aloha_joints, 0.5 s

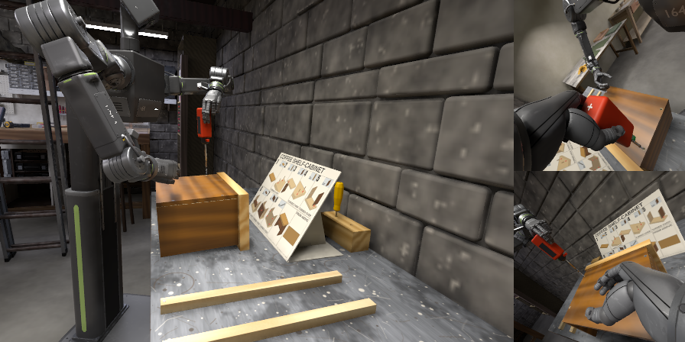R joints -52 108 -11 105 21 62 111, 283 -279 248, -47 85 -22, 88 45 -13, 30, tips 12 18 104, 18 61 105, 3 61 106, -10 62 102, -23 63 92. L joints 95 39 -88 127 100 -54 -4, 349 -11 384, -2 -2 -100, 3 100 -2, 30, tips 35 -19 102, 15 -66 105, 4 -58 104, -9 -36 47, -18 -35 42. Torso joints 842. Base. Camera 605 -1073 406, -6 98 -19, 100 7 5
[1.657, 0.678, -1.531, 2.211, 1.745, -0.945, -0.073, 0.38, 0.035, -0.019, 0.102, 0.015, -0.066, 0.105, 0.004, -0.058, 0.104, -0.009, -0.036, 0.047, -0.018, -0.035, 0.042, -0.908, 1.888, -0.200, 1.837, 0.368, 1.081, 1.933, 0.37, 0.012, 0.018, 0.104, 0.018, 0.061, 0.105, 0.003, 0.061, 0.106, -0.010, 0.062, 0.102, -0.023, 0.063, 0.092, 0.842, 0.000, 0.000, 0.000]

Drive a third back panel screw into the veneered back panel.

[1.645, 0.678, -1.540, 2.212, 1.729, -0.937, -0.074, 0.19, 0.029, -0.047, 0.092, 0.016, -0.051, 0.103, 0.004, -0.047, 0.099, -0.009, -0.036, 0.047, -0.018, -0.035, 0.043, -0.908, 1.887, -0.201, 1.837, 0.368, 1.080, 1.932, 0.37, 0.012, 0.018, 0.104, 0.017, 0.061, 0.106, 0.003, 0.061, 0.106, -0.010, 0.062, 0.102, -0.023, 0.063, 0.092, 0.842, 0.000, 0.000, 0.000]
